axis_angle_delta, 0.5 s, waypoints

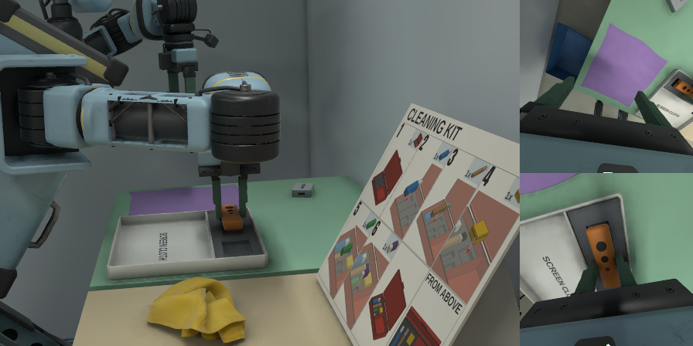R 387 -199 45, -1 0 -100, 96 -28 -1, 33. L 409 141 210, 0 0 -100, 0 -100 0, 110. Base. Camera -57 -1424 412, 37 90 -22, 92 -39 -4

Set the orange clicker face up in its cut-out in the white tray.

right position: 0.1 0.0 -1.3; rotation: -0.02 -0.11 0.99 0.3; gripper: 2.8
left position: 0.0 0.0 0.0
base: -0.1 0.0 0.0
